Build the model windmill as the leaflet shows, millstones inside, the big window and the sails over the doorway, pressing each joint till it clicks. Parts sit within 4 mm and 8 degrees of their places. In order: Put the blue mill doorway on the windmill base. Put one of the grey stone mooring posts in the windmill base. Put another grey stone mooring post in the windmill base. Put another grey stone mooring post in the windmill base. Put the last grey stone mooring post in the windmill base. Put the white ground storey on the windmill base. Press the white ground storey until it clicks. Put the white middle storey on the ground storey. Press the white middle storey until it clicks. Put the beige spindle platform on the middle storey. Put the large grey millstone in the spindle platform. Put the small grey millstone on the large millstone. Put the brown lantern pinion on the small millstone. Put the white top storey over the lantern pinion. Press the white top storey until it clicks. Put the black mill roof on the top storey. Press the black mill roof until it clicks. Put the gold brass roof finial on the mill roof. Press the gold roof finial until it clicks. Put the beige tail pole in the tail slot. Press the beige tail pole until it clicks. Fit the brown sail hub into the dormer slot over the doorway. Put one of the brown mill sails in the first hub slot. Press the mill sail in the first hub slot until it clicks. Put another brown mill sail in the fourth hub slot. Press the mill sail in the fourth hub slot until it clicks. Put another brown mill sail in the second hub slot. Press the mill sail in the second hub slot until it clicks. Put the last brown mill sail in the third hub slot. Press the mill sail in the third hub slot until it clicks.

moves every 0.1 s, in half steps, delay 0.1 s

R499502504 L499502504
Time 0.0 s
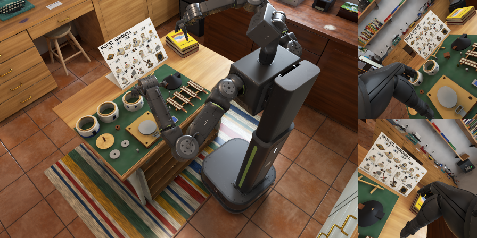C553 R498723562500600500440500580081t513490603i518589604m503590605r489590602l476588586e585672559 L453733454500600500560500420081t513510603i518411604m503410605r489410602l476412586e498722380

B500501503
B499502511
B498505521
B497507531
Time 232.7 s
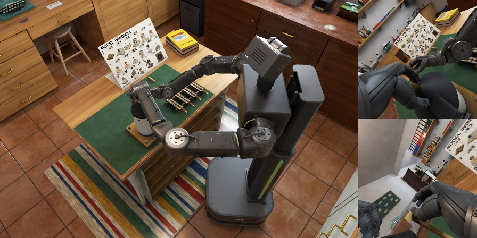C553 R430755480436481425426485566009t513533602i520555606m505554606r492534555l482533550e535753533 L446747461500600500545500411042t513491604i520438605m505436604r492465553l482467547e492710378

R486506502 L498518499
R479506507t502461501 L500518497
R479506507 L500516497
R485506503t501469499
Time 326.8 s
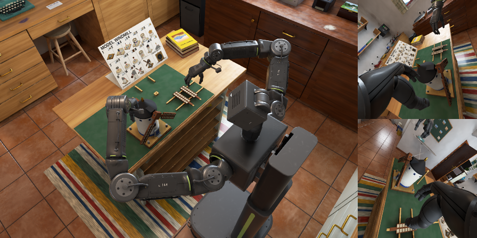C553 R514748493494600500403494477050t513508604i520570605m505571605r492534555l482533550e613703495 L446724424500600500494500400050t513492605i520430606m505429605r492466555l482467550e450708332

R502492520500520490500
hold
hold
hold
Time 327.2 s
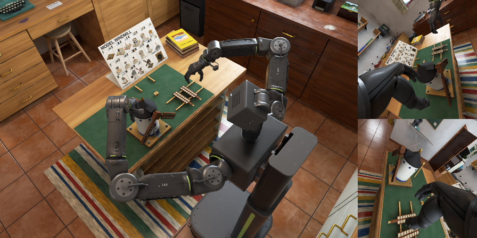C553 R514747496500600500401500488050t513508604i520570605m505571605r492534555l482533550e611701495 L446724424500600500494500400050t513492605i520430606m505429605r492466555l482467550e450708332

hold
R501496498 L501496498
R501482498e497482500 L501482498e499484502
R501464498e497462500 L501464498e499466502
R501446498e497448500 L501446498e499448502
R501436498e497442500 L502436497e500442503
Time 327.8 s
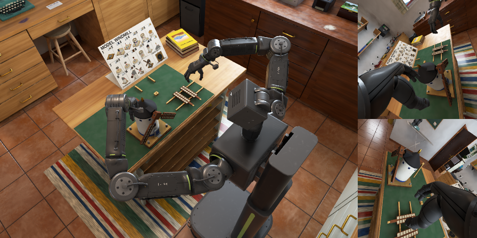C553 R514744497500600500401500488050t513508604i520570605m505571605r492534555l482533550e611698495 L445722424500600500494500400050t513492605i520430606m505429605r492466555l482467550e450706332

R501434498e497442500 L502434497e501440506
R501438498e497444500 L503438500e499444504
R501452498e497446500 L503452500e499448502
R503470500e497462500 L501470498e498464499
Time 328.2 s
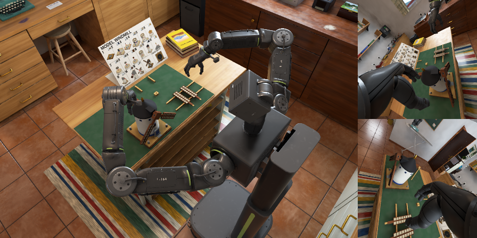C553 R514733496500600500401500488050t513508604i520570605m505571605r492534555l482533550e611688495 L445711424500600500494500400050t513492605i520430606m505429605r492466555l482467550e450695332

Re497478500
L501496498
R501498498
hold
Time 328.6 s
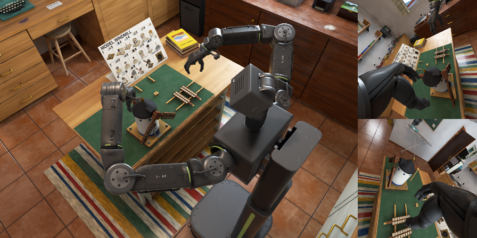C553 R514730497500600500401500488050t513508604i520570605m505571605r492534555l482533550e611683495 L445707424500600500494500400050t513492605i520430606m505429605r492466555l482467550e450691332

hold
R489502504499494504500
R476510511497484508500
R460528524497474513500
R449546536500466516500
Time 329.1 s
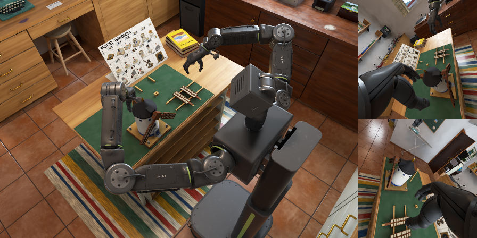C553 R512730497498600499401498484050t513508604i520570605m505571605r492534555l482533550e610684495 L446707424500600500494500400050t513492605i520430606m505429605r492466555l482467550e450691332

R444572545503462515500
R447592550507462513500
R455608546511464512500e435568517
R466618542514466508500e439570513
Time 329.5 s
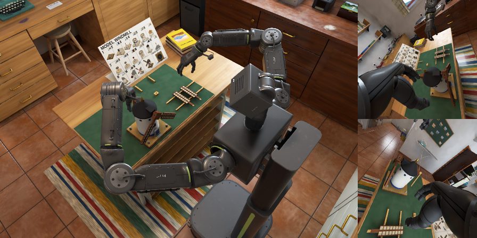C553 R503741505491600499407491464050t513508604i520570605m505571605r492534555l482533550e600693499 L445707424500600500494500400050t513492605i520430606m505429605r492466555l482467550e450691332

R477624535515468507500e443566508
R485628529517470504500
R492632519517472501500
R500632513517472501500
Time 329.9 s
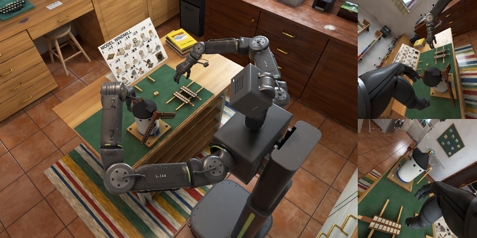C553 R497762512486599504417491445050t513508604i520570605m505571605r492534555l482533550e590704501 L445707424500600500494500400050t513492605i520430606m505429605r492466555l482467550e450691332

R507630508516474500500e461568494
R510622503514476498500
R511600499511480496500
R511576496507486498500
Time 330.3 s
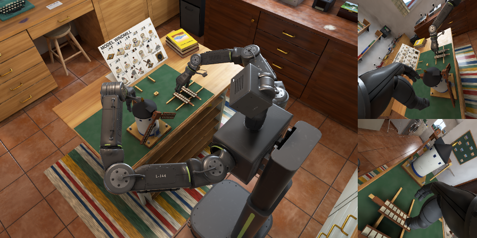C553 R497785514486598511427497432050t513508604i520570605m505571605r492534555l482533550e583716501 L445707424500600500494500400050t513492605i520430606m505429605r492466555l482467550e450691332

R508544496506492499500
hold
hold
hold
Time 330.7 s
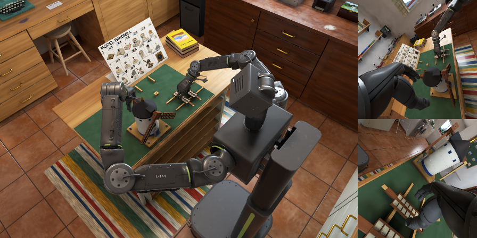C553 R499795514486598513431500427050t513508604i520570605m505571605r492534555l482533550e581722500 L445707424500600500494500400050t513492605i520430606m505429605r492466555l482467550e450691332

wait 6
R502498497
hold
hold
R501498498
hold
hold
R501512498
R501528498498498499500t500503500i500496501m500497500
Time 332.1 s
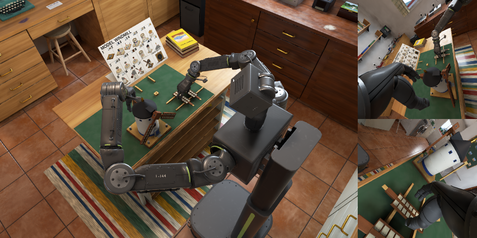C553 R499795514486598514431500427050t513508604i520570605m505571605r492534555l482533550e581722500 L445707424500600500494500400050t513492605i520430606m505429605r492466555l482467550e450691332

R501538498t500505500i500494501m500495500
R500536500t500505500m500495500
R503524500t500505500i500495500m500495500
Rt500504500i500494500m500495500
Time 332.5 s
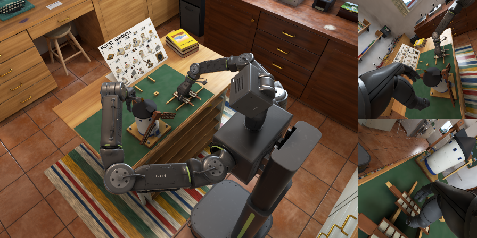C553 R499800514486598513432500427042t513512604i520565606m505567605r492534555l482533550e579725499 L445707424500600500494500400050t513492605i520430606m505429605r492466555l482467550e450691332

Rt500504500i500494500m500495500
Rt500504500i500494500m500495500
Rt500499500i500499500m500495500
Rt500504499i499496499m500498499
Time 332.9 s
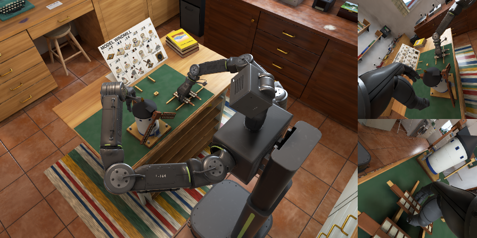C553 R499802514486598513432500427034t513514605i520560606m505561606r492534555l482533550e579726498 L446707424500600500494500400050t513492605i520430606m505429605r492466555l482467550e450691332

Rt501514498i499492498m500495498r500500498l500500499
Rt502524495i499488497m500492497l500500498
Rt502526493i499487496m499490496r500500497
Rt502526493i498486496m499488496l500500498
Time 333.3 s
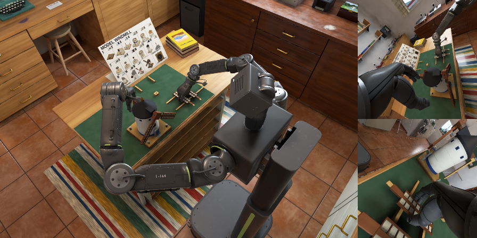C553 R499802514486598513432500427031t513515605i520559606m506560605r492534554l482533549e579726498 L445707424500600500494500400050t513492605i520430606m505429605r492466555l482467550e450691332

Rr500500498l501500498
Rr500500498
R501486498r500500498l500500498 L503506510500496500500t500496500i500504500m500505500
R501460498e506474505 L505522529500488500500
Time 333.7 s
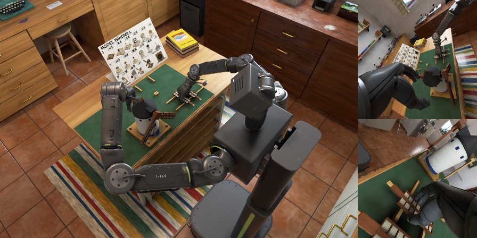C553 R499802514486598513432500427031t512516605i520559605m505559605r492534552l483533547e579726498 L445707424500600500494500400050t513492605i520430606m505429605r492466555l482467550e450691332

R501444498501500508500r499500498l500500498e517468511 L508538555500480500500t500496500i500504500m500505500
R502444497502500520500 L512552581502472501500t500496500i500504500m500504500
R502448497502502532500r500501498l500501498 L514560598502466501500t500494499i500503499
R499448494503502541500 L515564609502462501500t501480496i499511498m500510498r500500498l500500499
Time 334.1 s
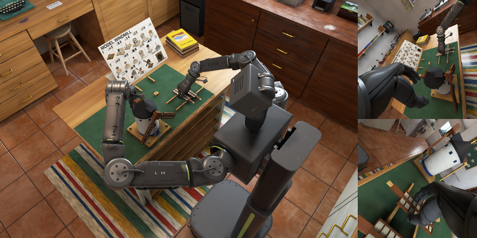C553 R498794513482597514432498427031t512516605i520559605m505559605r492534549l482533545e583722500 L446713432501600500505499400040t513487605i520434606m505435605r492466555l482467550e449691337

R496442489503504544500 L512570610502462501500t500497500i500503500m500502500r499500500l501500500
R491434485505504545500 L510574606502460501500t499504501i501498501m500498501r500500501l500500501
R486426479504506547500r499501499l500501499 L509582589502460501500i501495501m500495501e506506592
R482420475504506547500 L506588566502462501500e505514573
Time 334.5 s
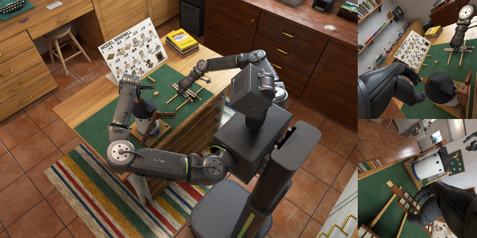C553 R497784512459590517433483428030t512516605i520559605m505559605r492535548l482534543e594723501 L448725450501600499527499404028t513480604i519439605m505439605r492466555l482467550e448691353

R480416471502508545500 L503588538503470502500t500502500e503520551
R476410466502508545500e537528492 L502582517503482502500
R473406460502510545500e534534489 L500566503
R472402455502512545500e527538488 L501548498
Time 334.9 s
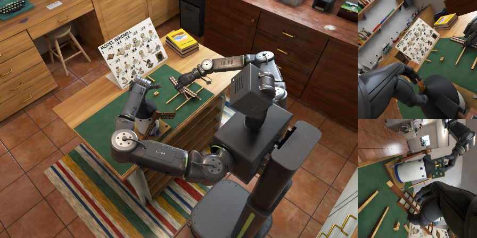C553 R493770508438576521436467430030t512516605i520559605m505559605r491536547l482535542e603725500 L449740460500600500544500410035t512484605i520437606m505436605r492466556l482467550e449693363

R473402450502512545500e520538488 L501532498
R474402446502514545500 L501526498500500500500
R473404440502516545500 L502522497
R473408435503518544500
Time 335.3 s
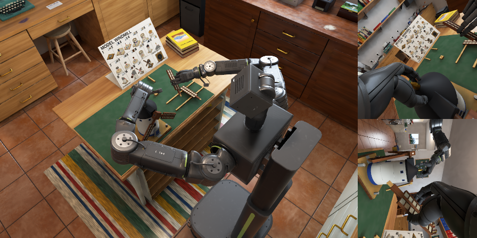C553 R487753501422557528442452434030t512516605i520559605m505559605r491536547l482535542e607730498 L449746460500600501545501411038t512486605i520436606m505435605r492466556l482467550e448696364

R475416429503518544500
R477422423505520542500 Lt501497500m500501501
R482432419503522541500e468536492 Lt501490499i499505499m500504500r500500499l501500499
R486442415504524539500e458544489 Lr500500498l501500498
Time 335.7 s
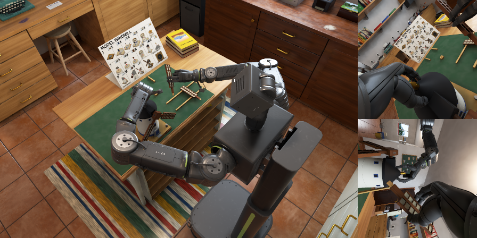C553 R483737490414535538448440439030t512516605i520559605m505559605r491536547l482535542e606733497 L449746460499600501545501411041t512487605i520435606m505433605r492466556l482467550e448696364

R490458413506526538500 Lr500500497
R494472411510528536500 Lt502491499l500500498
R497488411511530534500e437582463
R500502413512532530500e435590450
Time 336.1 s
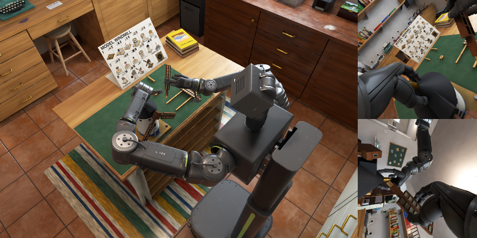C553 R481728476416514552454432444030t512516605i520559605m505559605r491536547l482535542e598741495 L449746460499600501545501411040t511487604i520436605m505433605r492466553l482467548e448696364

R500516423514534527500
R498528432515534522500
R495532445516530518500
R494528459514524514500
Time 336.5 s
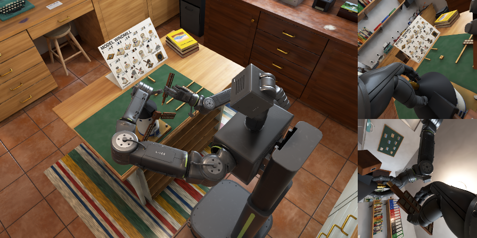C553 R481730463426496568455428447030t512516605i520559605m505559605r491536547l482535542e587756486 L449746460499600501545501411040t512486604i520435605m505433605r492466553l482467548e448696364

R494520475509518507500
R494510488505510504500
hold
hold
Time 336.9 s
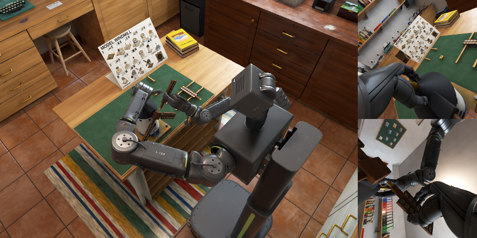C553 R480733458436487575453429448030t512516605i520559605m505559605r491536547l482535542e582763480 L449746460499600501545501411040t512486604i520435605m505433605r492466553l482467548e448696364

R500500500
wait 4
R500500500
R499502502
hold
hold
hold
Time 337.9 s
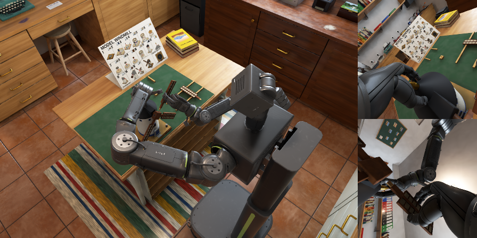C553 R480734458436487576453429448030t512516605i520559605m505559605r491536547l482535542e582763480 L449746460499600501545501411040t512486604i520435605m505433605r492466553l482467548e448696364

R495506496498500499500
R492512494496500499500
R490514490
R492514491m500490497
R495510493
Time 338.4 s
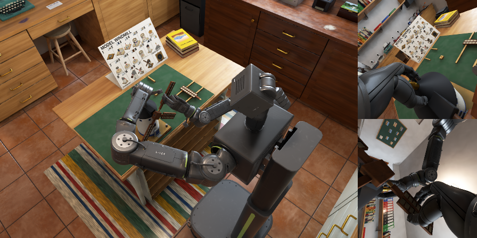C553 R479735457436488576452428449030t512516605i520559605m505559605r491536547l482535542e581764478 L449746460499600501545501411040t512486604i520435605m505433605r492466553l482467548e448696364

hold
hold
hold
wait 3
R498504496499502502500t504537485i498480494m499483494l500500501
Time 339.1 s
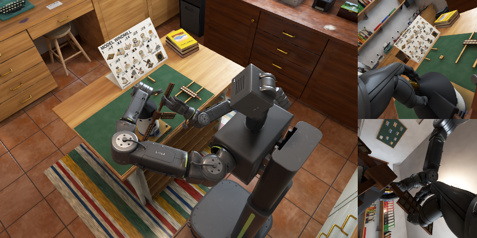C553 R478736456436489576452428449030t512516605i520559605m505559605r491536547l482535542e580764478 L449746460499600501545501411040t512486604i520435605m505433605r492466553l482467548e448696364

R497508495t506547475i497474490m499478490
R497508495498502503500t506547474m499477489
R498506499496500505500t505539483i498478493m500481492
Rt502514497i501491498m501493498
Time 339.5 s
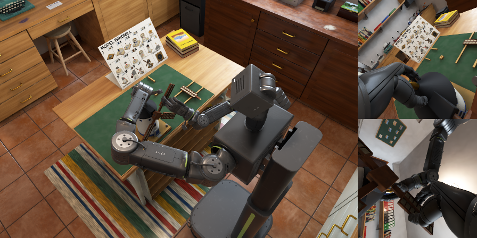C553 R478738456437489577453427450029t510517604i517559605m502559605r491536547l481535543e579765476 L449746460499600501545501411040t512486604i520435605m505433605r492466553l482467548e448696364

Rt502499500i502500500m501500500
Rt501499500i501501500m500501500
Rt501499500i501502500m500502500
Rt501499500i501503500m501503500
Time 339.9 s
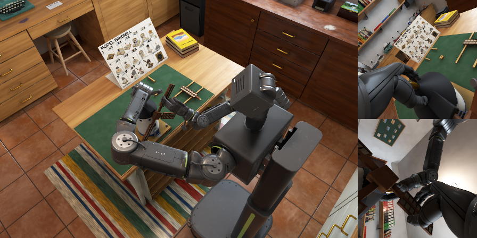C553 R478738456437488577454426451034t512514605i519560606m504561606r491536547l481535543e579765476 L449746460499600501545501411040t512486604i520435605m505433605r492466553l482467548e448696364

Rt501496500i501507500m501506500r500499501
Rt500492500i500510500m501509500r500499504l500500502
Rt500494500r500499503l500499503
Rt500498500i500504500r500499506l501497504
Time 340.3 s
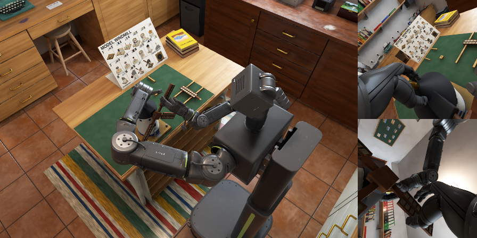C553 R478738456437489577454426451048t512508605i520569606m505568606r491535550l481535544e579766476 L449746460499600501545501411040t512486604i520435605m505433605r492466553l482467548e448696364

R503498500l501498504
R516490502501500498500
R531482507504500498500r500500502
R545472521l500500501
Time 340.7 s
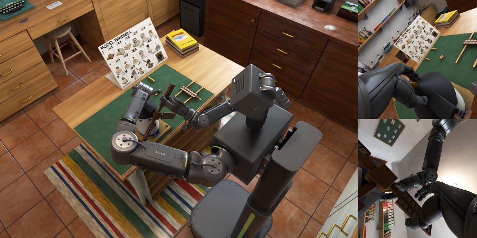C553 R479737456437489576454426451050t512508605i520571606m505571606r491534555l482533549e580765476 L449746460500600501545501411040t512486604i520435605m505433605r492466553l482467548e448696364

R552464534
R557458548501502498500
R558458556e563456546
R551462561
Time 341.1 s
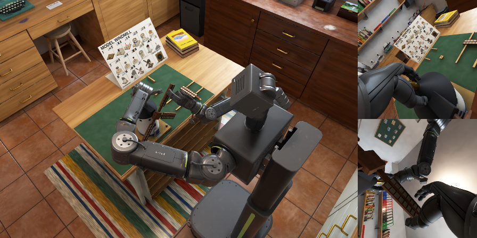C553 R488731462437488576453428450050t512508605i520571606m505571606r491534555l482533550e588762481 L449746460499600501545501411040t512486604i520435605m505433605r492466553l482467548e448696364

R539472560
R520486552 L500516497
R501498537
R489508517 L501516498
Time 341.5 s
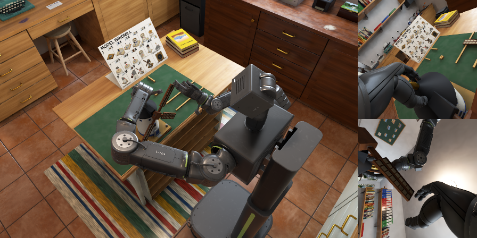C553 R495727471437488576452428450050t512508605i520571606m505571606r491534555l482533550e598754488 L449746460499600501545501411040t512486604i520435605m505433605r492466553l482467548e448696364

R484512498 L501518498
R484516488 L503518500
R487516487
R489516488
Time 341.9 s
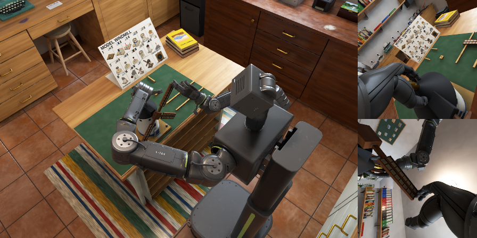C553 R492728472437488577453428450050t512508605i519571606m505571606r491534555l482533550e597755487 L449746460499600501545501411040t511487604i520436605m505433605r492466553l482467548e448696364

R489518488i502499499
Ri504499499
hold
Ri506499500 L501518498
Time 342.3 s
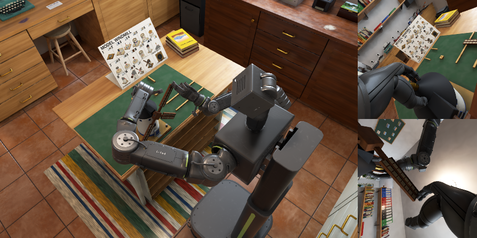C553 R492730471438488577453427450051t512508605i515571605m505571606r491534555l482533550e596757486 L449746460499600501545501411040t510487604i519436605m504434605r492466553l482467548e448697364

Ri507498500
hold
Ri508498500
R497506495
R500500500 L500518497
R502494504i508497501 L498516496
R505490507
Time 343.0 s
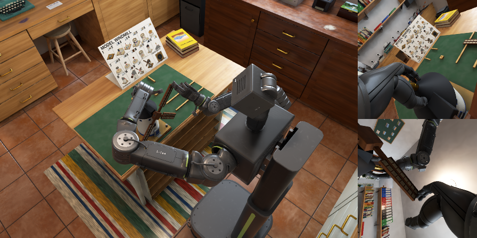C553 R492729471438488577454426451051t512508605i518571605m505571606r491534555l482533550e596756486 L449746460499600501545501411040t510487604i519436605m504434605r492466553l482467548e448697364

R505492507502498497500i506497500 L498514496
hold
R502498501
hold
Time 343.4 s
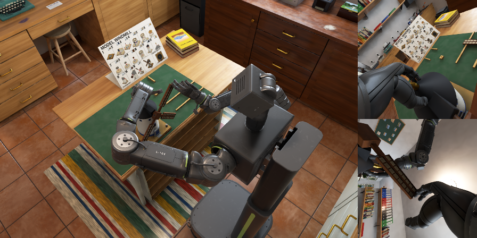C553 R493728472437488576453427450050t512508605i524569605m505571606r491534555l482533550e598755488 L449746460499600501545501411040t511487604i520436605m505433605r492466553l482467548e448697364

Ri501500500
Ri499500500
hold
Ri499501500
Ri499501500
Ri498501500
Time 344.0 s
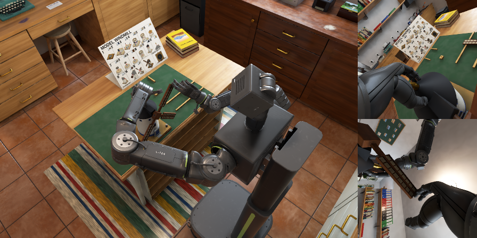C553 R493728473436488576453428449050t512508605i523569605m505571606r491534555l482533550e598754488 L449746460500600501545501411040t511487604i520436605m505433605r492466553l482467548e448697364

Ri498501500
Ri497501500
R503498500 L499512494t501493500i500503500m500503500
R519488495i499500500 L499492494t500498500i500501500m500501500
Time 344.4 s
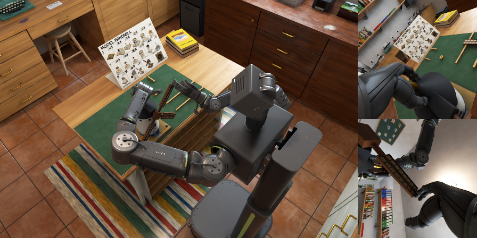C553 R493728473436488576453428449050t512508605i521570605m505571606r491534555l482533550e598754488 L449746460500600501545501411040t511487604i520436605m505433605r492466553l482467548e448697364

R537478496502502501500 L499470494t500501500i500499500m500499500
R537470522502498501500 L500442497t500502500m500499500
R526472554500494500500 L501422496t500504500i500496500m500497500
R505496583496488489500 L494416482502510497500t501505500i500495500m500497500r500500501l500500501
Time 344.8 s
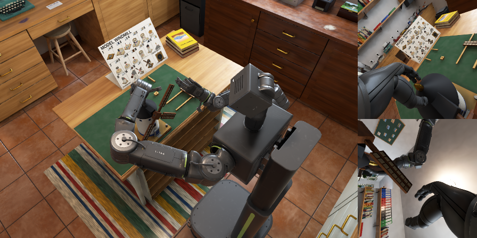C553 R497724474436488576453428449050t512508605i520571605m505571606r491534555l482533550e602752489 L448741460500600500545500411042t511488604i520435605m505432605r492466553l482467548e449695363

R489528601490486477500 L480420464505520494500i500495500r500500502
R481554600488484467500 L460440435506528492500t501502500l500500501e492498427
R482568593486484460500 L446460411505530494500l500500501
R487574584487484459500 L438478395504530495500r500500501l500500501
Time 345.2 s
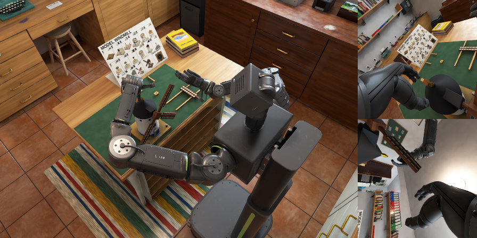C553 R496730491429500570448432448050t512508605i520571605m505571606r491534555l482533550e611743493 L444728453503600502535501406050t512492604i520430605m505430605r492466554l482467549e448692357

R493576579488484457500 L435490389501530498500l500500501
R498578573487482459500 L434498391502530501500
R499580568485482458500 L432498392499530504500
R503578564485484458500 L431496397498532506500e506518441
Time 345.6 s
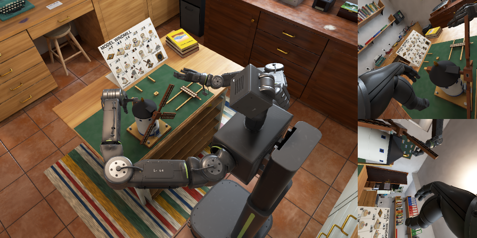C553 R494744504425523562438442447050t512508605i520571605m505571606r491534555l482533550e615737494 L433726435504600503517503402050t512492604i520429605m505430605r492466555l482467550e447697340

R504576559487484456500 L434492404495534506500e507510457
R508576555488484457500 L446490424495530506500e504504475
R507574552488484457500 L460490448496522505500
R510574549485484458500 L477494471498514503500
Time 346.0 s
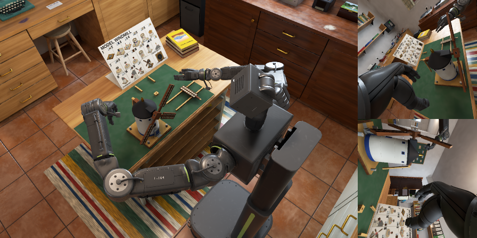C553 R494758514428547552430454445050t512508605i520571605m505571606r491534555l482533550e615735494 L422725420501600501499501400050t512492604i520429605m505430605r492466555l482467550e448699331

R511570547485486458500
R513568541487486459500
R513566538488484457500
R513562536488484457500
